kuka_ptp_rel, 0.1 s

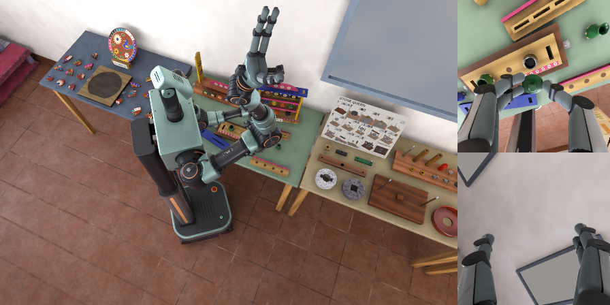R joints 103 -10 102 -35 -41 -76, 316 -257 2089, 22 -31 93, 15 95 28, 126, tips 0 -75 146, 12 74 147, -12 74 147. L joints 8 -4 85 -4 -93 115, 461 209 911, 0 0 -100, 42 -91 1, 28, tips 0 23 146, 12 -22 147, -12 -23 147. Torso joints 922. Base. Camera 117 -697 2553, 9 43 -90, 97 -25 -3

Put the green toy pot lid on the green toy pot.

R: PTP_REL {A1 -0.01, A2 -0.05, A3 -0.04, A4 -0.06, A5 0.04, A6 0.01}
L: GRIP(13.4)
SET_base({forward -18.5, left 7.0, turn_left 0.61})
